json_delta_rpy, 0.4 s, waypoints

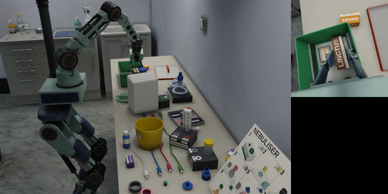R 418 501 61, -4 48 -88, 100 7 -1, 45. Base. Camera 361 -1514 793, 6 90 -43, 100 -7 -2

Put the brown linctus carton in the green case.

{"arm": {"position": {"x": -0.1, "y": -2.2, "z": -4.7}, "rotation": {"roll": -0.2, "pitch": 0.1, "yaw": -0.1}, "grip": 0.30}}
